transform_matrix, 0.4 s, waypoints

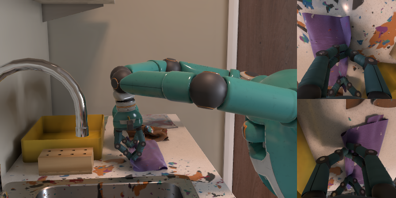R 572 -62 27, -10 0 -99, -99 -1 10, 0, tips 0 -4 143, 12 7 146, -12 2 144. L 573 64 27, -9 0 -100, 100 0 -9, 0, tips 0 5 143, 12 -6 145, -12 -6 145. Base. Camera 637 1159 412, -11 -98 -18, -99 11 -1
right matrix: 0.006 -0.995 -0.103 0.572 -1.000 -0.006 0.003 -0.062 -0.004 0.103 -0.995 0.027; gripper: 0.000; thumb: 0.000 -0.004 0.143; index: 0.012 0.007 0.146; middle: -0.012 0.002 0.144
left matrix: 0.000 0.996 -0.094 0.573 1.000 -0.001 -0.003 0.064 -0.004 -0.094 -0.996 0.027; gripper: 0.000; thumb: 0.000 0.005 0.143; index: 0.012 -0.006 0.145; middle: -0.012 -0.006 0.145
base: 0.000 0.000 0.000

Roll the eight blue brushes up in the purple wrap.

right matrix: 0.006 -0.998 -0.064 0.579 -1.000 -0.007 0.008 -0.063 -0.009 0.064 -0.998 0.022; thumb: 0.000 0.003 0.139; index: 0.012 -0.001 0.142; middle: -0.012 -0.001 0.142
left matrix: 0.001 0.999 -0.045 0.579 1.000 -0.001 0.000 0.064 0.000 -0.045 -0.999 0.023; thumb: 0.000 -0.003 0.139; index: 0.012 0.000 0.143; middle: -0.012 0.000 0.143
